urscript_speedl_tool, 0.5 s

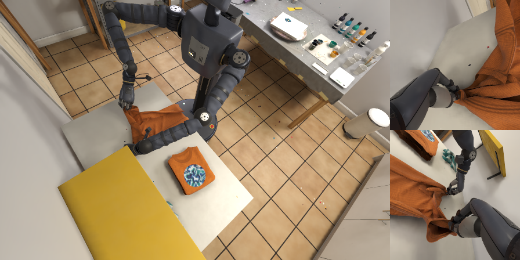R -269 901 578, -27 95 -17, 17 -13 -98, 0, tips 15 42 125, 22 48 125, 6 52 127, -13 47 122, -28 49 110. L -228 1014 340, 0 100 0, 99 0 -14, 0, tips 14 -46 123, 23 -52 126, 9 -54 128, -12 -47 122, -28 -49 109. Base. Camera 1040, 12 89 45, 99 -13 0

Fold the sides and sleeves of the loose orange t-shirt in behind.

speedl(in_tool([-0.065, 0.036, 0.022, 0.06, -0.16, -0.45]), a=5) # right
rq_move(255) # right
set_thumb([0.000, 0.000, 0.000]) # right
set_index([0.000, 0.000, 0.000]) # right
set_middle([0.000, 0.000, 0.000]) # right
set_ring([0.000, 0.000, 0.000]) # right
set_little([0.000, 0.000, 0.000]) # right
speedl(in_tool([0.000, 0.000, 0.000, 0.00, 0.00, 0.00]), a=5) # left
rq_move(255) # left
set_thumb([0.000, 0.000, 0.000]) # left
set_index([0.000, 0.000, 0.000]) # left
set_middle([0.000, 0.000, 0.000]) # left
set_ring([0.000, 0.000, 0.000]) # left
set_little([0.000, 0.000, 0.000]) # left
set_base([0.000, 0.000, 0.000])
